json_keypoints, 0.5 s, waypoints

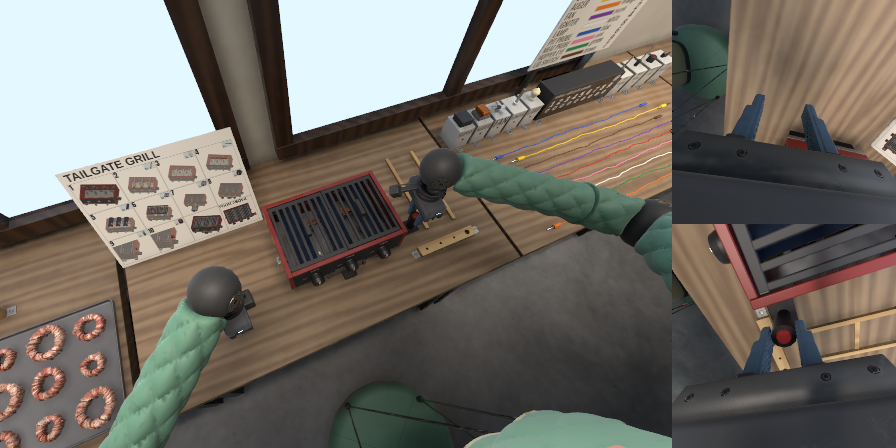R 614 -216 156, 0 0 -100, 100 -9 0, 29. L 544 292 151, 0 0 -100, 100 5 0, 48. Base. Camera 330 186 905, 41 -23 -88, -41 -91 4
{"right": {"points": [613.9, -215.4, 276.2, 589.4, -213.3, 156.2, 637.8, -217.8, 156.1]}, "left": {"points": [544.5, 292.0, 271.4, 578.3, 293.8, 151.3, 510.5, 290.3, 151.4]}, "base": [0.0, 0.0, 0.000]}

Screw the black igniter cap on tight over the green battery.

{"right": {"points": [614.0, -215.5, 275.8, 582.1, -212.8, 155.9, 645.5, -218.6, 155.8]}, "left": {"points": [544.4, 292.0, 271.5, 578.1, 293.8, 151.5, 510.4, 290.3, 151.6]}, "base": [-0.1, 0.0, 0.000]}
